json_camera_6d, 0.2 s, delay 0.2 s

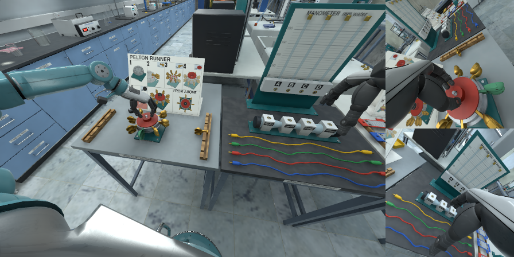R 354 -37 328, 0 68 74, 34 -69 64, 96, tips 15 -12 123, 21 106 124, 4 106 125. L -212 -63 596, 0 68 74, -96 20 -19, 32, tips 15 -23 124, 21 -70 126, 4 -71 125. Base. Camera 1364, 0 -68 -74
{"right": {"position": [0.354, -0.037, 0.328], "rotation": [-0.941, -0.249, 0.229, 0.339, -0.693, 0.636], "gripper": 0.096, "thumb": [0.015, -0.012, 0.123], "index": [0.021, 0.106, 0.124], "middle": [0.004, 0.106, 0.125]}, "left": {"position": [-0.212, -0.063, 0.596], "rotation": [0.276, 0.707, -0.651, -0.961, 0.202, -0.188], "gripper": 0.032, "thumb": [0.015, -0.023, 0.124], "index": [0.021, -0.070, 0.126], "middle": [0.004, -0.071, 0.125]}, "base": [0.000, 0.000, 0.000]}

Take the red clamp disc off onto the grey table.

{"right": {"position": [0.354, -0.037, 0.328], "rotation": [-0.941, -0.249, 0.229, 0.339, -0.693, 0.637], "gripper": 0.096, "thumb": [0.015, -0.012, 0.123], "index": [0.021, 0.106, 0.124], "middle": [0.004, 0.106, 0.125]}, "left": {"position": [-0.211, -0.063, 0.596], "rotation": [0.208, 0.719, -0.663, -0.978, 0.152, -0.142], "gripper": 0.023, "thumb": [0.015, -0.027, 0.124], "index": [0.021, -0.065, 0.126], "middle": [0.004, -0.066, 0.125]}, "base": [0.000, 0.000, 0.000]}
